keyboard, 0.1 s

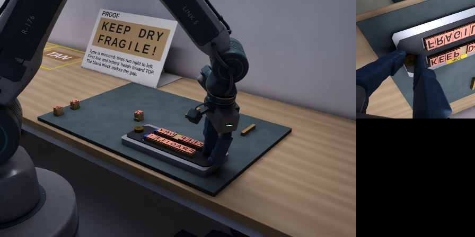R 85 475 859, -9 98 20, -33 -22 92, 23. Base. Camera 523, 1 41 91, 100 -1 0

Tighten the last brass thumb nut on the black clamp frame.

> d2 s1 e12 x23
